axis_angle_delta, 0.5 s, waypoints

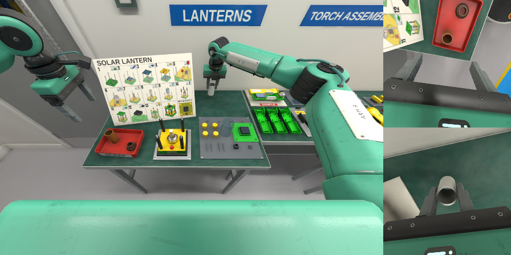R 761 -113 82, 12 1 -99, -1 -100 -1, 35. L 446 362 216, 1 0 -100, -100 -1 -1, 90. Base. Head 0 52. Camera 131 2 513, 61 0 -79, 0 -100 0

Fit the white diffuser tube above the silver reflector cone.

right position: -15.9 0.3 10.2; gripper: 2.9
left position: 0.0 0.0 0.0
base: 0.0 0.0 0.0
